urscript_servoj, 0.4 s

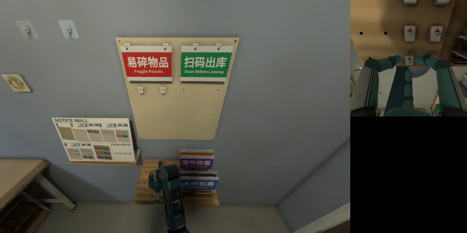R joints -97 18 108 29 -97 143, -26 408 38, 0 0 -100, 82 -57 0, 37, tips 0 -27 152, 23 13 152, -23 13 152. Torso joints 594. Base. Head 86 33. Camera 36 89 734, 6 84 -54, 100 -7 0
servoj([-1.6985, 0.3211, 1.8937, 0.5034, -1.6894, 2.5002])
rq_move(192)
set_thumb([0.000, -0.027, 0.152])
set_index([0.023, 0.013, 0.152])
set_middle([-0.023, 0.013, 0.152])
set_torso([0.594])
set_base([0.000, 0.000, 0.0000])
set_head([1.5010, 0.5761])

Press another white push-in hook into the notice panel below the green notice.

servoj([-1.6924, 0.2959, 1.8724, 0.4998, -1.6480, 2.4798])
set_thumb([0.000, -0.026, 0.152])
